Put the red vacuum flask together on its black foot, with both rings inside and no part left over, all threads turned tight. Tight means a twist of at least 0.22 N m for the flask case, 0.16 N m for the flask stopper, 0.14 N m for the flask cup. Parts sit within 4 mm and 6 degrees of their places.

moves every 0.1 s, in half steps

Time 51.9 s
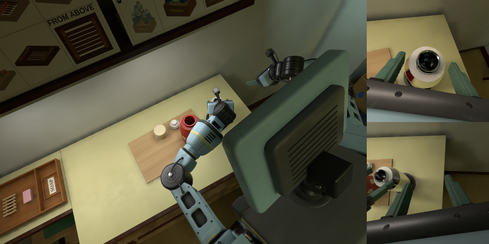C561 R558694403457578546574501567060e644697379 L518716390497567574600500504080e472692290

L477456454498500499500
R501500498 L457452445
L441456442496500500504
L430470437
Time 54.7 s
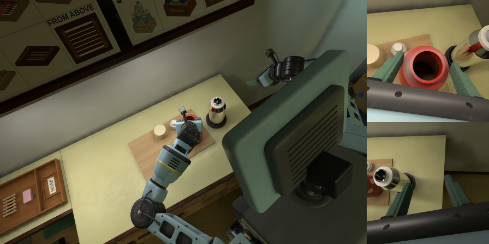C561 R559694402457578546574501567060e644697379 L483717367497571570600500504083e448693262

L500500500500500500460
L500500500500500500460
L500500500500500500460
L500500500500500500490
L500500500500500500490
L500500500500500500490
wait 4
R505500504501496498500 L500488500
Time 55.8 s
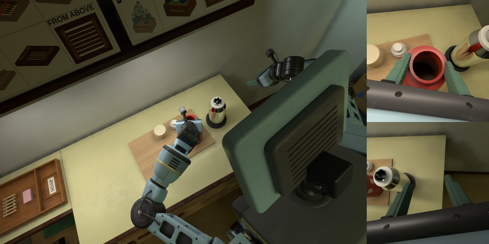C561 R559694402457578546574501567060e644697379 L483717367497571571600500503060e448693262

R509502509502492496500 L503470499
R517504515504484495500 L512442499500504500500
R522504519505476494500 L520422496500506500500e498452514
R526502521508472493500 L527404495500506500500
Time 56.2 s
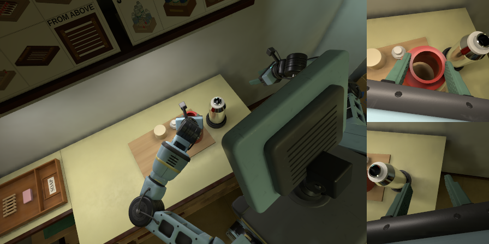C561 R562694406455578543565496576060e650696377 L485705366499571570600500501060e448687264

R526504521508468493520 L532398493500506500500
R524504520510466493500 L534398494500508500500
R524504520510466492500 L536398494500510500500
R524504520510466492500 L539398496500510500500
